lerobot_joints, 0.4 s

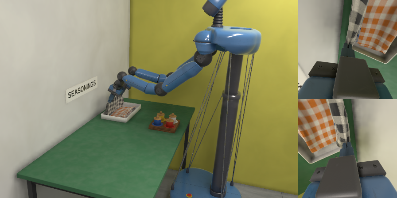R joints -12 42 62 -5 -79 -78, 751 -90 936, 44 0 -90, 90 0 44, 3. L joints -9 41 64 -4 -79 -81, 753 120 937, 44 0 -90, -90 0 -44, 2. Torso joints 678. Base. Camera -93 1920 1614, 27 -91 -31, -95 -30 4
{"right_j1.pos": -12.3, "right_j2.pos": 41.8, "right_j3.pos": 62.1, "right_j4.pos": -5.3, "right_j5.pos": -78.6, "right_j6.pos": -77.6, "right_grip.pos": 3, "left_j1.pos": -9.5, "left_j2.pos": 40.9, "left_j3.pos": 63.8, "left_j4.pos": -4.2, "left_j5.pos": -78.9, "left_j6.pos": -80.8, "left_grip.pos": 3, "t1.pos": 678.5, "forward.pos": 0.0, "left.pos": 0.0, "turn_left.pos": 0.0}

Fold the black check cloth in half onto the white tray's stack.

{"right_j1.pos": -12.9, "right_j2.pos": 36.3, "right_j3.pos": 70.0, "right_j4.pos": -5.6, "right_j5.pos": -81.1, "right_j6.pos": -77.3, "right_grip.pos": 4, "left_j1.pos": -10.0, "left_j2.pos": 35.4, "left_j3.pos": 71.6, "left_j4.pos": -4.4, "left_j5.pos": -81.2, "left_j6.pos": -80.4, "left_grip.pos": 0, "t1.pos": 678.5, "forward.pos": 0.0, "left.pos": 0.1, "turn_left.pos": 0.0}
